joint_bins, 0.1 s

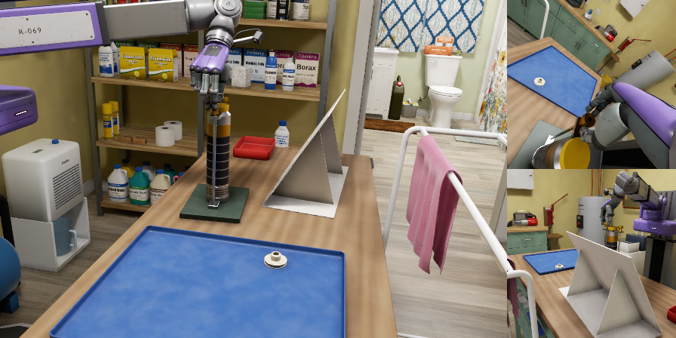R joints -26 97 160 -35 -114 111, 628 163 286, 0 0 -100, -9 -100 0, 28, tips 15 26 122, 24 70 122, 7 69 122, -8 32 78, -18 32 70. Torso joints 705. Base. Camera 908 -838 503, -17 92 -34, 98 19 5

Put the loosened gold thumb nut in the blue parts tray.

128 128 128 128 128 128 47 128 126 128 128 126 128 128 128 128 128 128 128 128 128 128 128 128 128 128
